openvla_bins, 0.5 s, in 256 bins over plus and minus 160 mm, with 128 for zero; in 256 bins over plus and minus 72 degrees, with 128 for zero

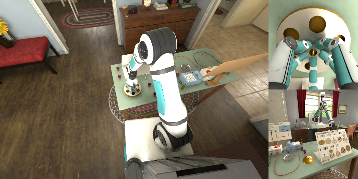R -15 -19 941, 0 55 84, -77 -54 35, 23, tips 0 -20 145, 20 -6 145, 12 16 144, -11 16 144, -18 -6 145. Base. Camera 837, 0 -53 -85

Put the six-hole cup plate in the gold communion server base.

128 130 130 128 128 128 52 128 110 136 153 120 143 139 148 140 115 146 140 106 122 140 128 128 128
